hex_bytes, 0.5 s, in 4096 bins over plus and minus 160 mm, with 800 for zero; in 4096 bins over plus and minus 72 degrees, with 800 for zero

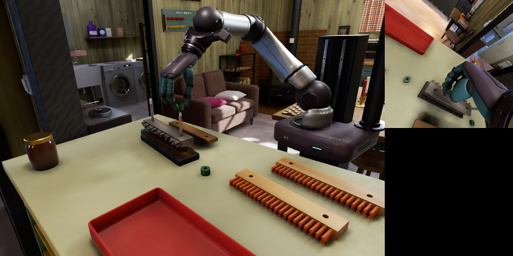R -41 172 649, 0 100 0, -81 0 -59, 17, tips 16 32 124, 21 64 125, 4 64 126, -12 58 122, -27 60 109. Base. Camera 1294, -1 35 94, 100 4 0

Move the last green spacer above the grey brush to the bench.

A5E5E06EC800800800FAB800800800800800800800800800800800800800800800800800800
